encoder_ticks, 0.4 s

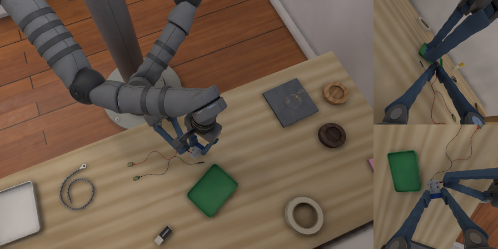R joints 52 12 -40 69 78 -134 -16, 648 -178 89, 8 -15 -99, -99 -10 -7, 29. L joints 51 -12 -101 62 -2 -81 -13, 612 -216 68, 95 -19 -25, 1 -78 62, 2. Camera 771 -350 914, -23 23 -95, 73 68 -2
2637,2184,1594,2829,2937,526,1860,29,2630,1913,901,2748,2026,1128,1898,2

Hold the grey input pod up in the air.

2636,2184,1595,2829,2938,525,1863,1,2642,1912,902,2731,2026,1151,1893,0
